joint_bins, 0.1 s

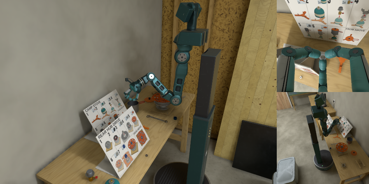R joints -18 -2 140 36 -76 133, 425 198 296, 49 29 -82, -24 -86 -45, 13, tips 0 -15 135, 13 7 135, -13 7 135. Torso joints 813. Base. Camera -340 1358 996, 45 -79 -42, -87 -49 -2

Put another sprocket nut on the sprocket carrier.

143 124 127 134 128 119 0 128 128 128 128 128 128 128 128 128 128 128 128 128
